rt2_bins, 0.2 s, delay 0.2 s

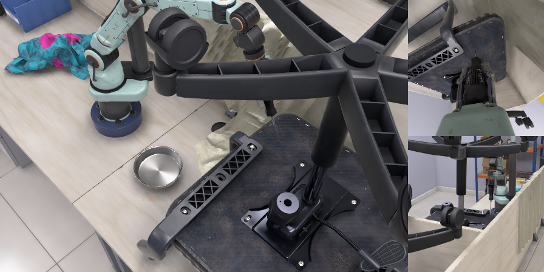R 261 438 1135, 21 31 -93, -61 78 13, 29. Camera 910 288 1828, -61 1 -79, 1 100 0

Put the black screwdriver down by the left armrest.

0 124 141 125 136 153 57 200
